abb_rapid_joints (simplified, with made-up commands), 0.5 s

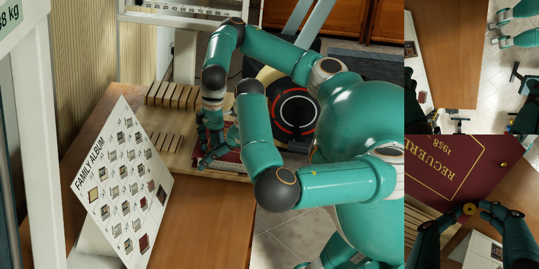R joints 113 70 -74 121 100 -87 -36, 429 -154 76, 0 0 -100, -38 93 0, 30, tips 0 -26 147, 12 21 146, -12 23 147. L joints 116 55 -60 120 107 -100 78, 382 69 151, 1 -1 -100, -96 29 -1, 126, tips 0 100 127, 12 -101 130, -12 -100 130. Torso joints 395. Base. Camera 691 1389 1104, -13 -84 -53, -99 12 5
T_ROB_R: MoveAbsJ [112.6,70.0,-74.4,121.0,100.4,-87.3,-35.7], v10, fine, tool0;
T_ROB_R: g_MoveTo 30.4;
T_ROB_R: Set_thumb [0.0,-25.6,146.7];
T_ROB_R: Set_index [11.5,21.2,146.2];
T_ROB_R: Set_middle [-11.5,22.6,146.8];
T_ROB_L: MoveAbsJ [116.3,54.8,-59.6,120.3,107.1,-100.0,77.5], v10, fine, tool0;
T_ROB_L: g_MoveTo 126.1;
T_ROB_L: Set_thumb [0.0,100.3,127.2];
T_ROB_L: Set_index [11.5,-100.5,129.8];
T_ROB_L: Set_middle [-11.5,-100.5,129.9];
Set_torso [395.1];
Set_base [0.0,0.0,0.0];

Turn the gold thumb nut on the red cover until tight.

T_ROB_R: MoveAbsJ [110.7,69.4,-71.3,120.9,99.8,-89.4,-95.5], v30, fine, tool0;
T_ROB_R: g_MoveTo 28.4;
T_ROB_R: Set_thumb [0.0,-23.2,145.4];
T_ROB_R: Set_index [11.5,21.6,146.3];
T_ROB_R: Set_middle [-11.5,23.2,146.6];
T_ROB_L: MoveAbsJ [116.8,54.8,-59.4,120.3,107.5,-100.3,77.7], v10, fine, tool0;
T_ROB_L: Set_index [11.5,-101.0,129.4];
T_ROB_L: Set_middle [-11.5,-100.7,129.7];
Set_torso [392.1];
Set_base [0.0,-0.1,0.0];
